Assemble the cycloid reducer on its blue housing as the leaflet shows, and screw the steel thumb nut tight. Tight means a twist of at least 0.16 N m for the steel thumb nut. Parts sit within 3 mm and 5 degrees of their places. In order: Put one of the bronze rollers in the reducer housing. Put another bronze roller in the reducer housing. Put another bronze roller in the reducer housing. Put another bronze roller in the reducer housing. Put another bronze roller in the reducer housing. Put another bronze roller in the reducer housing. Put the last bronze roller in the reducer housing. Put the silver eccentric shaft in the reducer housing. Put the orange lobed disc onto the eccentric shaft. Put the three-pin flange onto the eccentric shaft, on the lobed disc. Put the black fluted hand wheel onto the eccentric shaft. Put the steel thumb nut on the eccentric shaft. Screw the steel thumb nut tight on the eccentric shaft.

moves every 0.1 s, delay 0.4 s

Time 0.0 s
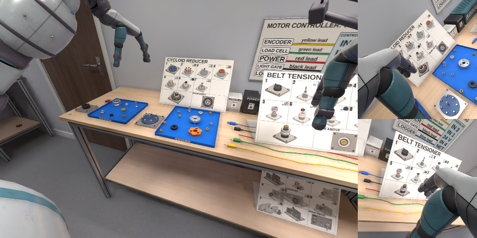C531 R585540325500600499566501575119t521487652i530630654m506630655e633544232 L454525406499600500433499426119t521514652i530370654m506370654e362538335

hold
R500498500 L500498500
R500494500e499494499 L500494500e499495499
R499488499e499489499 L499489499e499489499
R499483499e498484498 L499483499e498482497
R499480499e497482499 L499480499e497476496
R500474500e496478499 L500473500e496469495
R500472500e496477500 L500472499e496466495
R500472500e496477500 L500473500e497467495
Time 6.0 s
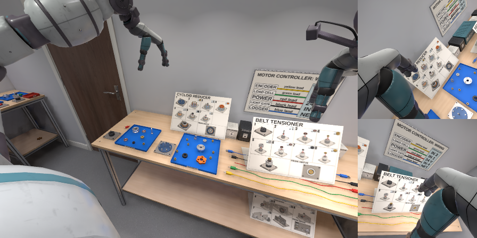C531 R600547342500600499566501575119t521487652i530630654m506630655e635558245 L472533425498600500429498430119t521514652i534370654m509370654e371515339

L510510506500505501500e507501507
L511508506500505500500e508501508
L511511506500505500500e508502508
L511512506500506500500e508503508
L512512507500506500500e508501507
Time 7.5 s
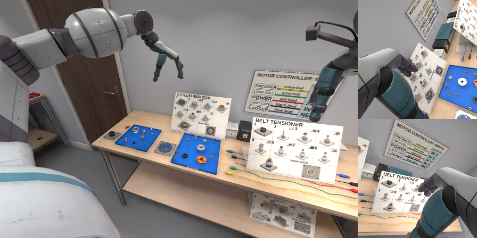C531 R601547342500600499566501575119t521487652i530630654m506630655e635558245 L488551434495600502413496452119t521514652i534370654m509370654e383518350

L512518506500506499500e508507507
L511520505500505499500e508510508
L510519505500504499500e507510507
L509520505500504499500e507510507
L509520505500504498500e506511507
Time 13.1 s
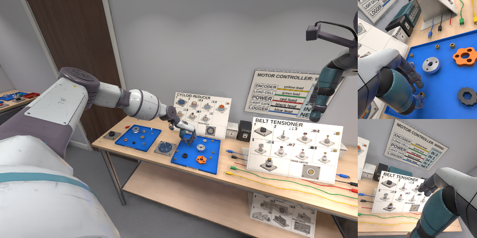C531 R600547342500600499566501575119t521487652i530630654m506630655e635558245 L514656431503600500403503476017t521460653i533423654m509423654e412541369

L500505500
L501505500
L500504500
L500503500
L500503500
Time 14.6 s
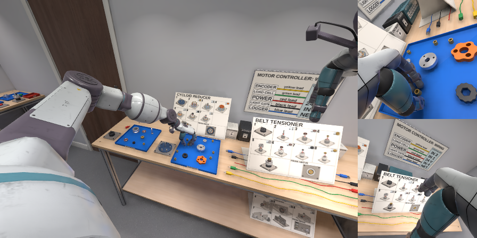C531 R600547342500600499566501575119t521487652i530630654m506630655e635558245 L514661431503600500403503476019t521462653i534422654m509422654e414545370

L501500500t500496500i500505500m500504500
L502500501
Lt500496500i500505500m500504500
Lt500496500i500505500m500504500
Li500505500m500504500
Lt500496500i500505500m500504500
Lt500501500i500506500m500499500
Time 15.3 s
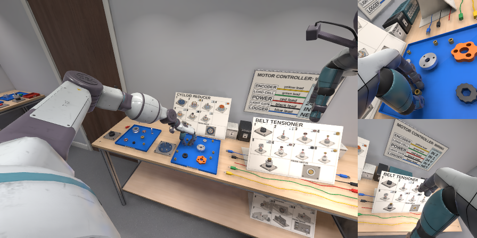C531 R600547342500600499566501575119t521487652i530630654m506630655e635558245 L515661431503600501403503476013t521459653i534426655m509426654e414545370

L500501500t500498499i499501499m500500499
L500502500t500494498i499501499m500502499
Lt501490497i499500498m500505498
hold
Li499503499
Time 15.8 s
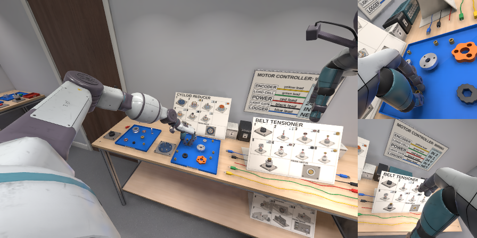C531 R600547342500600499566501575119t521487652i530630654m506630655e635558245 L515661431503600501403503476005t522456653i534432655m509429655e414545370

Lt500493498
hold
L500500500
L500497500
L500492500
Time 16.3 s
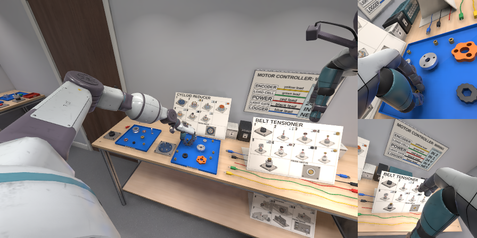C531 R600547342500600499566501575119t521487652i530630654m506630655e635558245 L515661431503600500403503476003t522454652i533433654m509429654e415545370

L500484500500502499500
L498476500500506500500e493491497
L491470501500511500500e491488496
L483466502500514500500
L471470503500517500500
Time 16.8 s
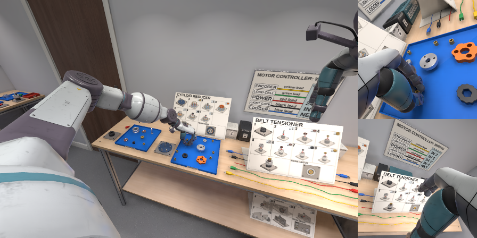C531 R600547342500600499566501575119t521487652i530630654m506630655e635558245 L515659431503600500403503477003t522454653i533433654m509429654e413544369

L462476504500519500500e481498492
L454486505500519500500e485499494
L453491506499519501500
L454495506499518501500
L457497505499517501500
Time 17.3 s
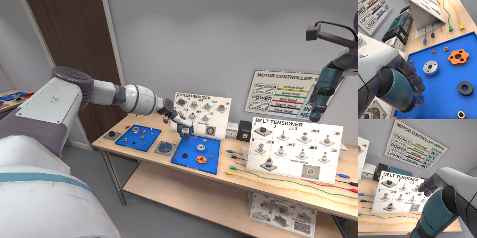C531 R600547342500600499566501575119t521487652i530630654m506630655e635558245 L509646432503600501400503495003t522454652i533433654m509429654e407541367

L463498504500514501500
L471498503500512501500
L480498502499509501500e504497502
L487499502499505501500e505494502
L494500502500502501500
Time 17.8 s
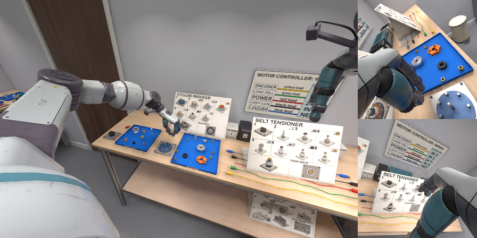C531 R600547342500600499566501575119t521487652i530630654m506630655e635558245 L487641434504600500404504527003t522454652i533433654m509429654e401542364

L498500501500501501500
hold
hold
Lt499493498i500502499m500505498
L500502499
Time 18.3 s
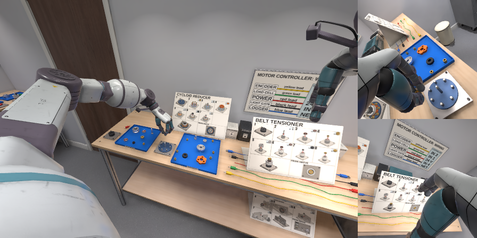C531 R600547342500600499566501575119t521487652i530630654m506630655e635558245 L477640435503600499408503539003t522454652i533433654m509429654e400541364

L500505498
L500511497
L501519497499501500500
L501524497
L501524498
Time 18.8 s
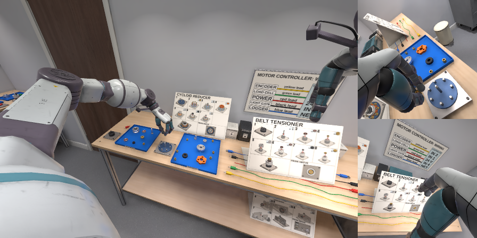C531 R600547342500600499566501575119t521487652i530630654m506630655e635558245 L477640435503600499408503540003t522454653i534433654m509429654e401541364

L501519499
L500513499
L500507499
hold
L500501500
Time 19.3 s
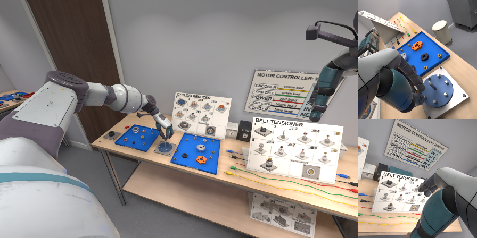C531 R600547342500600499566501575119t521487652i530630654m506630655e635558245 L477650433503600498409503540003t522454653i534433654m509429654e404544365

hold
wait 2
L500501499
L501504498
L501505498
L501504499
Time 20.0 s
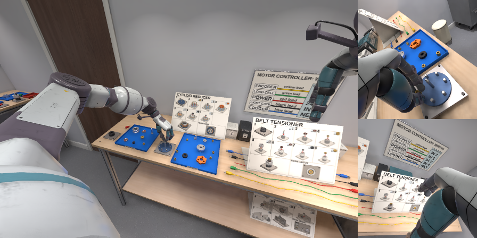C531 R600547342500600499566501575119t521487652i530630654m506630655e635558245 L477653433503600498409503540003t522454653i534433654m509429654e405545366

L500502500
L500502500i500501500m499506497
L500503500
L500505500
L500506500t501493498i498504498m500503499
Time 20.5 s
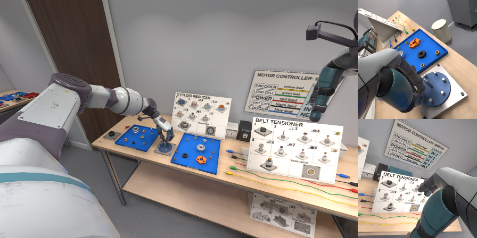C531 R600547342500600499566501575119t521487652i530630654m506630655e635558245 L477655433503600498409503540003t522454653i534433654m509429654e405546366

L500506500
L500499500
hold
hold
hold
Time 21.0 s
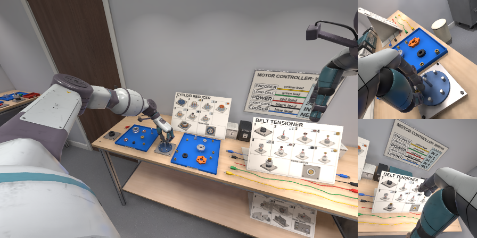C531 R600547342500600499566501575119t521487652i530630654m506630655e635558245 L477656433503600498409503540002t521454652i534432654m508431653e406546367

hold
hold
L501501500
L501502499501500500500
L501503499
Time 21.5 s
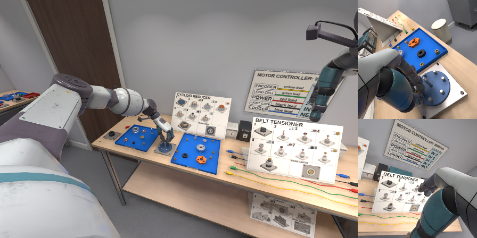C531 R600547342500600499566501575119t521487652i530630654m506630655e635558245 L477656433503600498409503540002t522454653i533432654m509431653e406546366

L500504500
L501505500
L501499500
hold
hold
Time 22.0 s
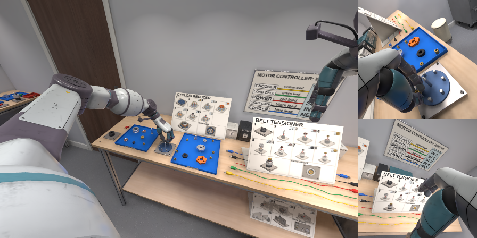C531 R600547342500600499566501575119t521487652i530630654m506630655e635558245 L478656433503600499409503540002t522454653i533433654m509431653e406546366

hold
hold
hold
L500501500
L500503499499500501500
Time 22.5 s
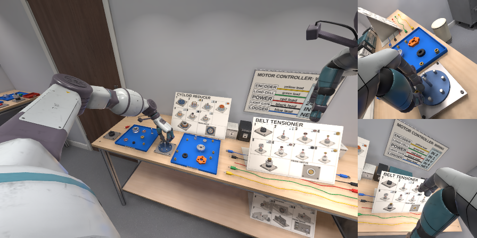C531 R600547342500600499566501575119t521487652i530630654m506630655e635558245 L478656433503600499409503540002t522455653i533433654m509431653e406546366

L501505499
L501505500
L500499500
L500496499
hold
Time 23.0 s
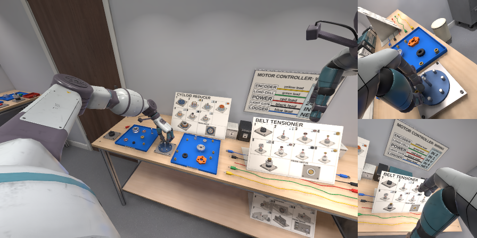C531 R600547342500600499566501575119t521487652i530630654m506630655e635558245 L477657433502600499409502540002t522455653i533433654m509431653e406546367

hold
hold
hold
L501501500
L501502500500500499500
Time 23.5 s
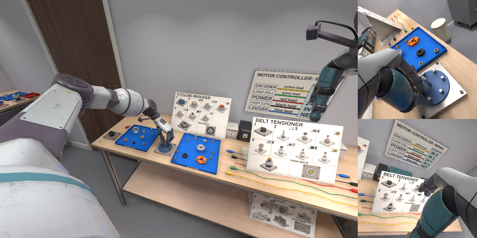C531 R600547342500600499566501575119t521487652i530630654m506630655e635558245 L477657433502600498409502540003t522455653i533433654m509431653e406546367

L501503500
L501503499e502499501
L501503499e503497501
L501502499
L500500500
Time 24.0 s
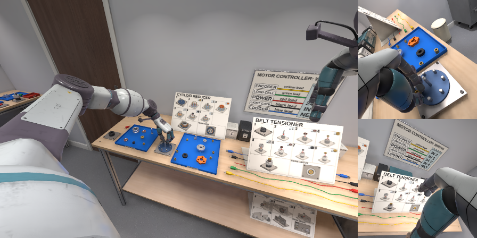C531 R600547342500600499566501575119t521487652i530630654m506630655e635558245 L477657433502600498409503540003t522455653i533433654m509431653e406547367

hold
L501500500
hold
hold
hold
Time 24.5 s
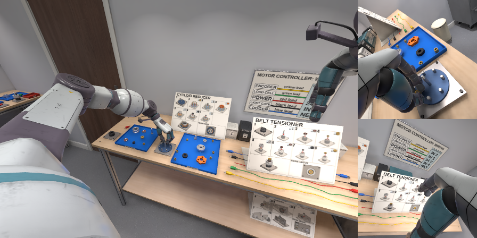C531 R600547342500600499566501575119t521487652i530630654m506630655e635558245 L477658433503600498409503540003t522455653i533433654m509431653e407546367

L501500499t500494499i500502500m500502500
Lt500499500i500501500m500501500
Lt500500499i500499500m500499500
Lt500500499
Lt500500499i500498500m500499500
Li500498500m500499500
Lt500503500i500496500m500496500
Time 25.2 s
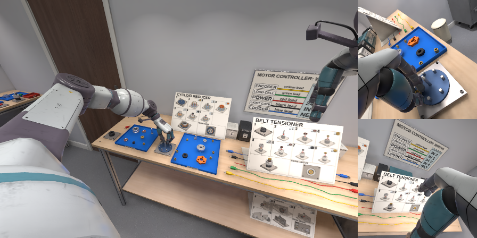C531 R600547342500600499566501575119t521487652i530630654m506630655e635558245 L478658433503600498409503540004t521456653i533433654m509431654e407546367

Lt500505500i500493500m500493500
Lt500506500i500493500
Lt500503501i500495501
L500498500t500500501
L500493500i500499501
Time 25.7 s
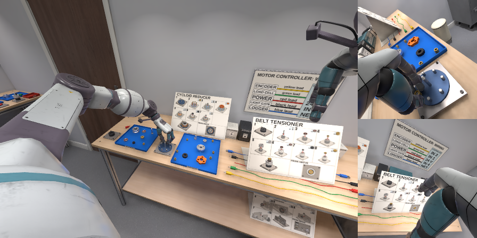C531 R600547342500600499566501575119t521487652i530630654m506630655e635558245 L478658433503600498409503540010t521459653i533429654m509428654e407546367

L501484500t500499500
L505471501i500499500
L514464502
L531471503500501500500
L547483504500502500500
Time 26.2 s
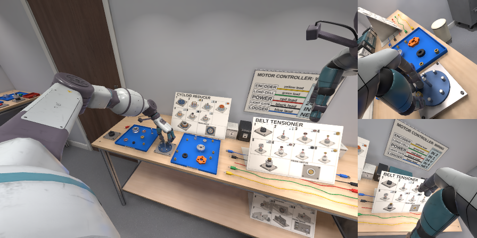C531 R600547342500600499566501575119t521487652i530630654m506630655e635558245 L478656433502600498409503540019t521462654i533423655m509423654e407546367

L556494505
L558498506500502500500
L557500506500502500500
L557499506500502500500
L556500505500502500500
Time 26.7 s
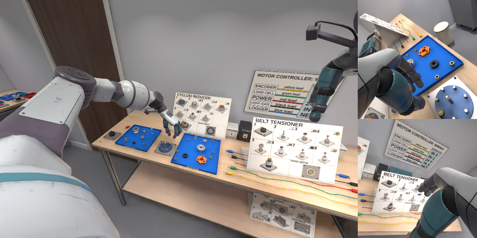C531 R600547342500600499566501575119t521487652i530630654m506630655e635558246 L492643435503600499409503542019t521462653i533422655m509423654e410540368

L556500505
L557500505501502499500e554501506
L552500504e553497503
L535499502502501500500
L513499501
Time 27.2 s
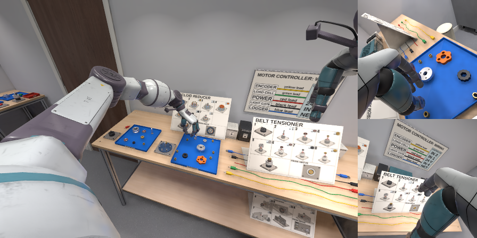C531 R600547342500600499566501575119t521487652i530630654m506630655e635558245 L520643437502600498411503545019t521462653i533422655m509423654e434542375

L499500500
hold
hold
hold
hold
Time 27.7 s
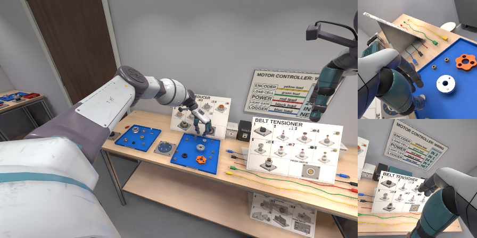C531 R600547342500600499566501575119t521487652i530630654m506630655e634558245 L537643438502600499411502546020t521462653i533422655m509423654e454542376

hold
hold
L497499500
L494498501499499502500
L489497502499498503500
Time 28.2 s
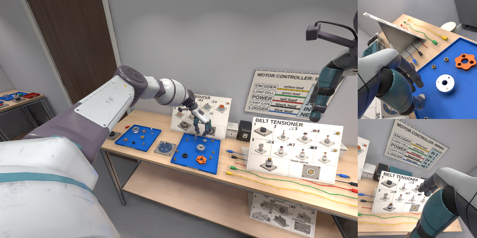C531 R600547342500600499566501575119t521487652i530630654m506630655e634558245 L537643438502600499411502546020t521462653i533422655m509423654e453542376

L485496502499497505500
L478494502500496506500
L473491502500495507500e482489500
L467490503499494508500e478489498
L463490502499493509500e477488498
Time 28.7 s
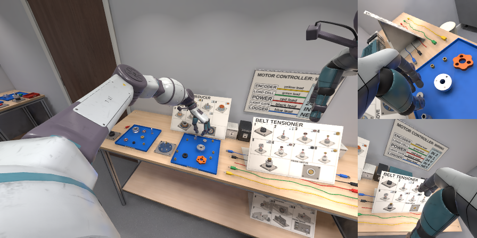C531 R600547342500600499566501575119t521487652i530630654m506630655e635558245 L534642439500600498411500545020t521462653i533422655m509423654e453541376

L459490502499492511500e475485496
L455489502499490512500e473484495
L452489500499489512500e470485494
L449488499500488512500e467484493
L447489497501487513500e463485490
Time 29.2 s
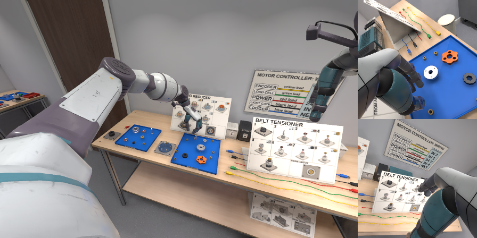C531 R600547342500600499566501575119t521487652i530630654m506630655e635558245 L518638440486599497407488536020t521462653i533422655m509423654e444535375

L445491495501486513500e462487489
L445491494501484513500e461488487
L446493492502484512500e460491486
L448496489503483512500e459495485
L451498487503483510500e458497483
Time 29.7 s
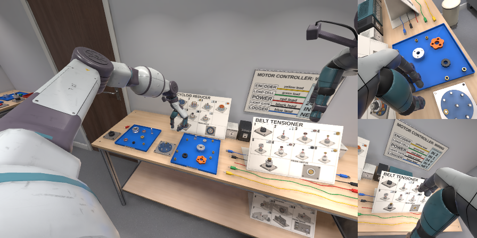C531 R600547342500600499566501575119t521487652i530630654m506630655e635558245 L492632439467594493407468516020t521462653i533422655m509423654e427527372

L455500486504482509500e460500483
L459503484505482508500e459505482
L465504484506483507500e460508481
Re500498498 L470508482506483506500e463512480
L477510482507483504500
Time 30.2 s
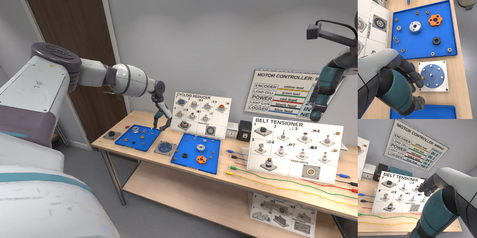C531 R600546342500600499566501575119t521487652i530630654m506630655e635558245 L465630434453587485414451488020t521462653i533422655m509423654e406523364

L485511482508484502500
L492510483509484500500
L498511482509485499500
L504511483509486497500
L511509484509487496500
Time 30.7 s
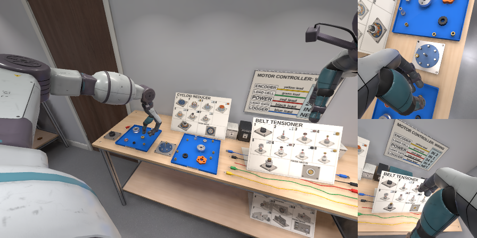C531 R601548342500600499566501575119t521487652i530630654m506630655e635558245 L450634426450584480427446457020t521462653i533422655m509423654e386529355

L517508485509487494500
L522506486510488493500e486529487
L525504487510489491500e487532486
L527501487509490490500e490533488
L530497489508491489500e493532489
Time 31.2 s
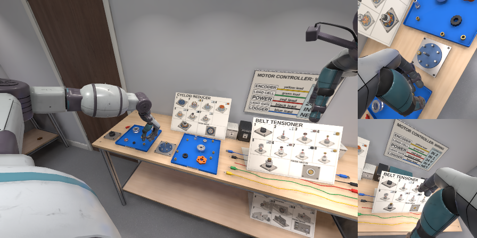C531 R601547342500600499566501575119t521487652i530630654m506630655e635558245 L452639417459589482440458432020t521462653i533422655m509423654e373542346

L530497489508492490500e496529492
L533495489508492489500e498529493
L532497487507493489500e501528495
L528493491506495490500e500524495
L525493493505496491500e500519496
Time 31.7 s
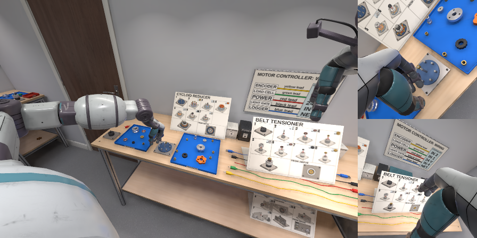C531 R600546342500600499566501575119t521487652i530630654m506630655e635558245 L465638411476597490448478417020t521462653i533422655m509423654e367555339

L521493493504496492500
L518492494504497493500
L514495495503498495500
L510497497502498496500
L506498499
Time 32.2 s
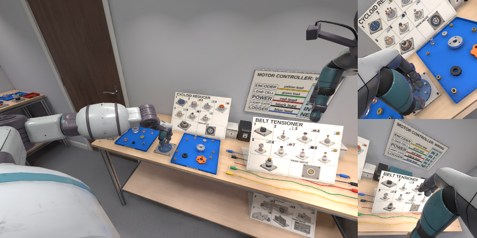C531 R600547342500600499566501575119t521487652i530630654m506630655e635558245 L481636407494600499455496411020t521462653i533422655m509423654e367567337

L503499499
hold
hold
hold
L502504497e501500501
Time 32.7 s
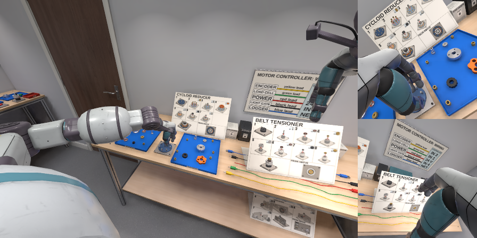C531 R600547342500600499566501575119t521487652i530630654m506630655e635558245 L487634405501600503459503409020t521462653i533422655m509423654e368573336

L506509494500499500500e503506501
L512517488500497500500
L516524484500496500500
L516533483500496500500
L512536487500496500500
L507533493500497500500
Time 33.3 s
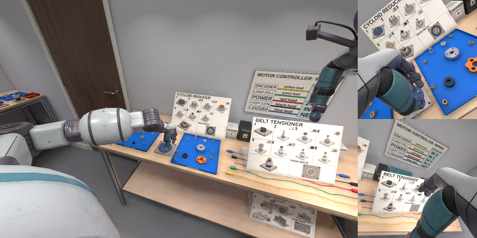C531 R600547342500600499566501575119t521487652i530630654m506630655e635558245 L489636403501600503460503409020t521462653i533422655m509423654e368574337

L502528497500498500500
L500519500
L500512499500499500500
L500506500
L500502500
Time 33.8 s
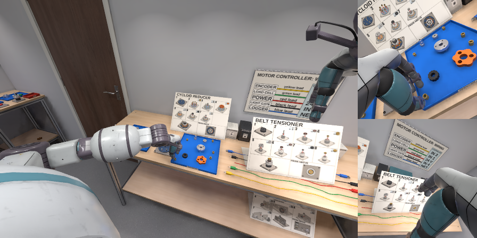C531 R600547342500600499566501575119t521487652i530630654m506630655e635558245 L494651397501600502465503406020t521462653i533422655m509423654e374593334

hold
hold
L501500504502500499500
L503499508504500498500
L504500513506500498500
L504500515507500498500
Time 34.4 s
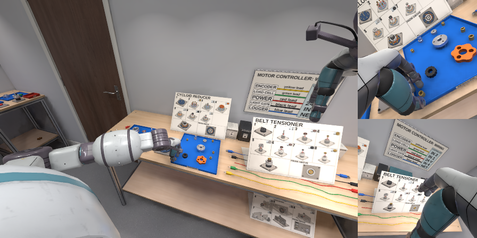C531 R600547342500600499566501575119t521487652i530630654m506630655e635558245 L494656397501600502467503406020t521462653i533422655m509423654e375597333

L504501513505500498500
L503502509503500499500
hold
L500503501
L500502500
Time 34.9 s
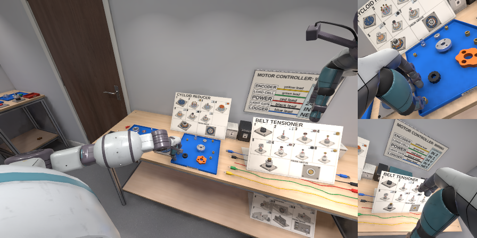C531 R600547342500600499566501575119t521487652i530630654m506630655e635558245 L496656402503600509467510406020t521462653i533422655m509423654e376599332

L500502500
L501501500
L502501500
L503501499
L504501499t501500500
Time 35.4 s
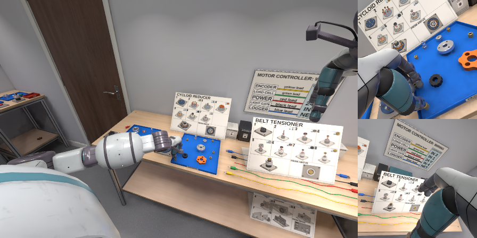C531 R600547342500600499566501575119t521487652i530630654m506630655e635558245 L497657404504599512467513407019t521462653i533422655m509423654e377601331

L504501498
L505501498
L505501498
L505501499
L504501499t502501500
